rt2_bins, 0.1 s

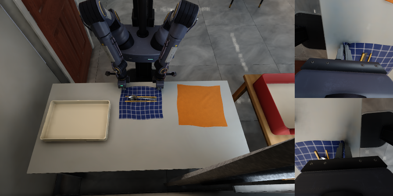R 360 -114 13, 2 0 -100, -100 -2 -2, 6. L 353 122 13, 1 0 -100, 100 2 1, 4. Base. Camera 975 48 986, -48 0 -88, -2 100 1

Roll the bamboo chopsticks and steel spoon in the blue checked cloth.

0 128 128 129 128 128 128 240 128 128 128 128 128 128 240 128 128 128
